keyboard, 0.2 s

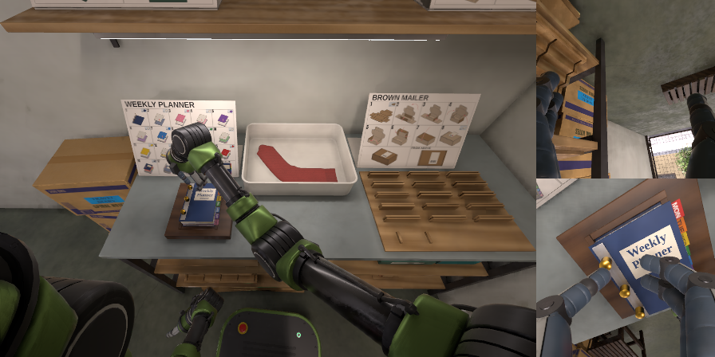R -255 599 435, 0 100 -1, 91 0 -40, 30, tips 0 -24 146, 12 23 146, -12 23 147. L -349 1062 88, -48 87 14, -52 -16 -84, 126, tips 0 75 145, 12 -74 147, -12 -74 147. Base. Head 6 53. Camera 1522, 0 80 61, 100 0 0

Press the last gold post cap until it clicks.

R> d25 r24 w2 e3 z19 thumb 0 -6 0 index 0 5 0 middle 0 5 0
